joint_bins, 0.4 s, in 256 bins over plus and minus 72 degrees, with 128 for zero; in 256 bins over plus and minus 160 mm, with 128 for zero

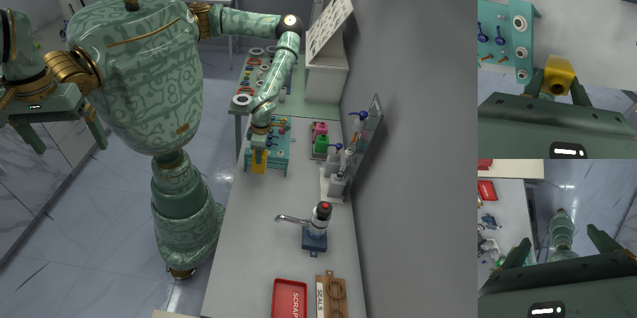R joints 158 78 -119 124 -117 146 -144, 279 -362 522, 0 1 -100, -72 -69 -1, 110. L joints 95 29 -121 108 100 -71 127, 395 132 173, 2 0 -100, 43 -90 1, 49. Torso joints 459. Base. Camera 782 -453 880, -44 53 -72, 78 63 -1

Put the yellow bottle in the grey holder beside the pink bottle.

128 128 128 128 128 128 128 255 144 152 128 140 142 119 113 103 128 128 128 128
